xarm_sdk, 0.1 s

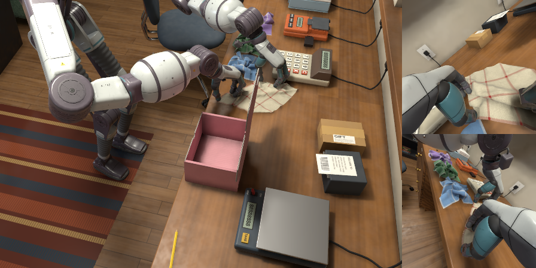R 645 -14 771, 1 1 -100, 58 81 1, 47, tips 21 24 153, 30 91 155, 5 91 155. L 771 135 771, 2 0 -100, -100 5 -2, 46, tips 21 -25 153, 30 -91 154, 6 -91 154. Base. Camera 1005 -1024 1743, -28 60 -75, 91 42 0
right.set_servo_cartesian([645.0, -14.3, 770.9, 179.3, 0.1, 144.4])
right.set_gripper_position(333)
right.move_thumb(21.2, 24.0, 153.2)
right.move_index(30.0, 91.1, 154.8)
right.move_middle(5.4, 91.0, 154.6)
left.set_servo_cartesian([771.1, 135.5, 771.0, -178.9, 0.1, -92.8])
left.set_gripper_position(329)
left.move_thumb(21.1, -24.6, 152.8)
left.move_index(30.2, -90.7, 154.1)
left.move_middle(6.0, -91.3, 154.3)
base.move(0.0, 0.0, 0.0)

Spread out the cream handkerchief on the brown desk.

right.set_servo_cartesian([644.9, -14.4, 766.5, 179.4, 0.1, 144.4])
right.move_thumb(21.4, 24.3, 153.3)
right.move_index(30.0, 90.9, 154.8)
right.move_middle(5.3, 91.1, 155.0)
left.set_servo_cartesian([771.0, 135.6, 766.8, -178.9, 0.1, -92.8])
left.set_gripper_position(328)
left.move_thumb(21.3, -24.3, 152.8)
left.move_middle(6.2, -91.5, 154.4)
base.move(0.0, -0.1, 0.0)
